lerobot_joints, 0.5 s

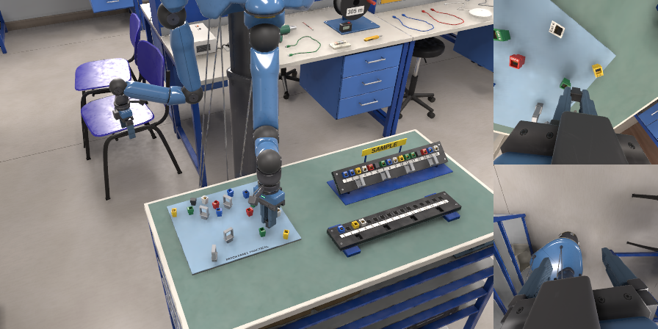R joints 44 -13 124 0 -111 -19, 271 -400 -7, 0 0 -100, -42 -91 0, 94. L joints 33 23 96 0 -112 135, 501 489 84, 11 7 -99, 20 98 9, 20. Torso joints 697. Base. Camera 1400 1024 1148, -65 -44 -62, -55 84 -3
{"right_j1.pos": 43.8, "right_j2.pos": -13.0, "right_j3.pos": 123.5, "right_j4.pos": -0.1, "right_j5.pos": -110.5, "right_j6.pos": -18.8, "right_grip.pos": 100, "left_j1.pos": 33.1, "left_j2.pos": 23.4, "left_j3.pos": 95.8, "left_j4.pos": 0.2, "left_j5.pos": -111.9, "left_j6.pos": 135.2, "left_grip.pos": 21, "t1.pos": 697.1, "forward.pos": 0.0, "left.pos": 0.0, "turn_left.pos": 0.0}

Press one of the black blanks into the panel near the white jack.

{"right_j1.pos": 43.8, "right_j2.pos": -13.0, "right_j3.pos": 123.6, "right_j4.pos": -0.2, "right_j5.pos": -110.5, "right_j6.pos": -18.8, "right_grip.pos": 100, "left_j1.pos": 49.5, "left_j2.pos": 24.4, "left_j3.pos": 96.2, "left_j4.pos": 0.1, "left_j5.pos": -112.9, "left_j6.pos": 109.6, "left_grip.pos": 0, "t1.pos": 697.2, "forward.pos": 0.0, "left.pos": 0.0, "turn_left.pos": 0.0}
